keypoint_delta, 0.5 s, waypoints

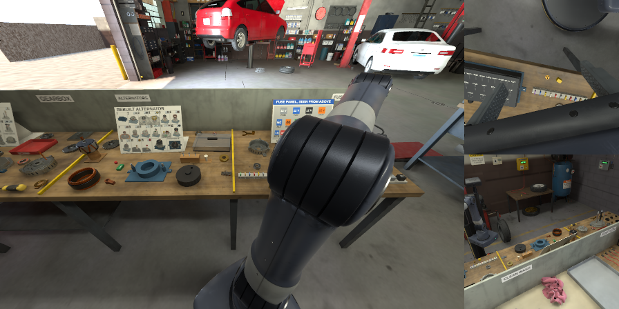R 318 335 379, 0 100 0, -87 0 -50, 110. Base. Camera 650, 0 63 78, 100 0 0

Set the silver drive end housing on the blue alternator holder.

R498500501501500499501500499 B579525379
